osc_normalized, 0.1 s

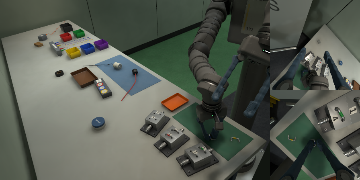R 602 71 18, -7 5 -100, 82 -57 -9, 14. L 719 168 320, 61 -6 -79, 34 -88 33, 70. Camera 1127 309 667, -48 -64 -59, -74 66 -11

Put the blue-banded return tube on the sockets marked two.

[-0.013, 0.006, -0.001, -0.008, -0.010, 0.000, 0.77, 0.000, 0.000, 0.000, 0.000, 0.000, 0.000, -0.14]
